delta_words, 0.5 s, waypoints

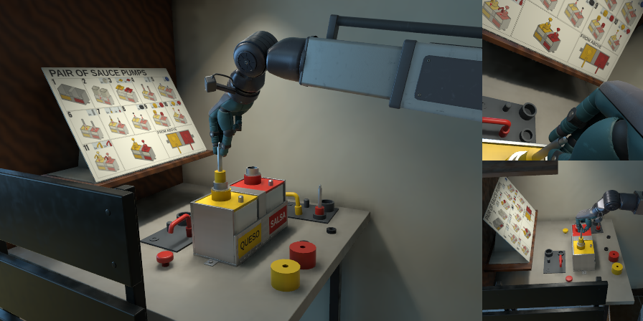R -45 152 798, -5 100 4, -48 -6 88, 0, tips 15 42 121, 23 60 122, 6 51 121, -8 29 65, -17 31 56. Base. Camera 388, -1 22 98, 100 3 0

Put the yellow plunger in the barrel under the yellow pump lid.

R left 1 down 32 open 1t503511496i499492498m500497499r500500498l501500500 B500500500
